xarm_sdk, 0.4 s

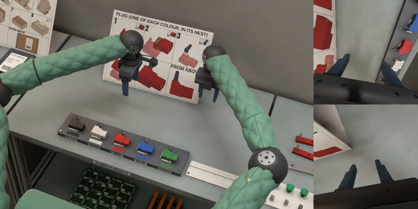R 976 -148 101, 0 0 -100, -2 -100 0, 48. L 857 129 162, 0 0 -100, -100 2 0, 80. Base. Camera -426 -402 1532, 65 21 -73, 36 -93 5
right.set_servo_cartesian([975.9, -148.4, 101.3, 179.9, 0.0, -0.9])
right.set_gripper_position(375)
left.set_servo_cartesian([857.1, 129.5, 162.0, 179.9, 0.1, -91.3])
left.set_gripper_position(617)
base.move(0.0, 0.0, 0.0)

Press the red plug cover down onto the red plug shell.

finish()
